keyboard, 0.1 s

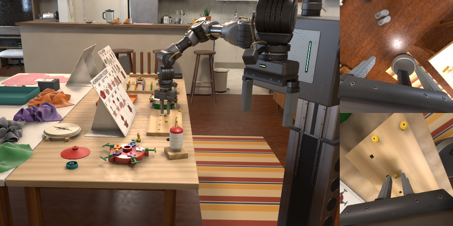R -16 551 1725, 0 100 0, 93 0 -36, 25. L 216 228 717, 0 100 0, -52 0 85, 110. Base. Camera 597, 0 31 95, 100 -2 0

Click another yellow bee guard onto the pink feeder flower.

R> f2
